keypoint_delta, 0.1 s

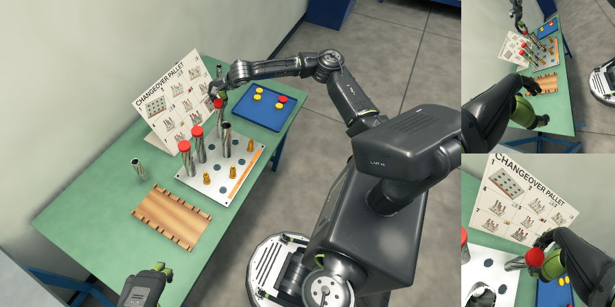R -51 740 745, 1 100 0, -69 0 72, 39, tips 14 19 124, 23 72 125, 6 73 125, -10 42 56, -22 42 51. L -155 641 50, 0 100 0, -10 0 -100, 52, tips 15 -14 124, 24 -80 125, 6 -80 125, -10 -40 66, -22 -39 59. Base. Camera 977, 0 83 56, 100 0 0

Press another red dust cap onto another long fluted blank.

R500505500489500511509500489t503529492i498484497m500485496r500500501l500500500 L500500500500500495501500504t500500499i500500500m501500501r500500500l500500500 B500500500
